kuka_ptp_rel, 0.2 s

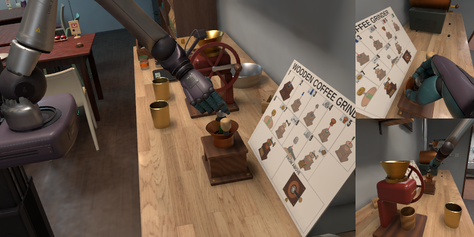R joints -18 31 -9 113 100 -38 -1, 578 -43 1107, 59 1 -81, 2 -100 0, 17, tips 17 25 124, 15 70 125, 6 44 74, -10 40 66, -22 39 59. Torso joints 834. Base. Camera 389 -912 1555, 6 88 -47, 98 -13 -12

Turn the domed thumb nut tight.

PTP_REL {A1 -1.03, A2 -2.39, A3 -0.30, A4 4.35, A5 -2.19, A6 -0.22, A7 3.23}
GRIP(17.1)
